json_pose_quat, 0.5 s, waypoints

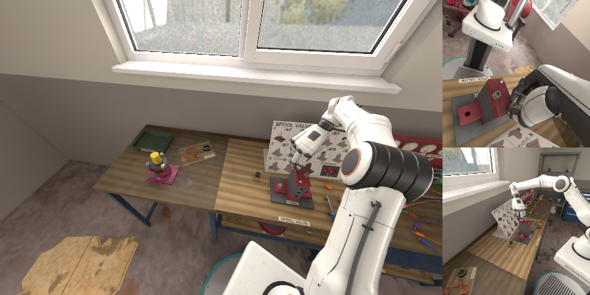R 591 139 222, 0 0 -100, -92 38 0, 15, tips 21 51 176, 33 87 179, 9 86 176, -14 61 79, -31 59 72. Base. Camera 8 203 807, 56 40 -73, 58 -82 0
{"arm": {"position": [0.591, 0.139, 0.222], "rotation": [0.002, 0.556, -0.831, 0.000], "gripper": 0.015, "thumb": [0.021, 0.051, 0.176], "index": [0.033, 0.087, 0.179], "middle": [0.009, 0.086, 0.176], "ring": [-0.014, 0.061, 0.079], "little": [-0.031, 0.059, 0.072]}, "base": [0.000, 0.000, 0.000]}

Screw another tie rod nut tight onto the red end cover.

{"arm": {"position": [0.591, 0.138, 0.223], "rotation": [0.002, 0.733, -0.680, 0.002], "thumb": [0.022, 0.050, 0.176], "index": [0.033, 0.086, 0.179], "ring": [-0.013, 0.061, 0.079], "little": [-0.032, 0.059, 0.072]}}
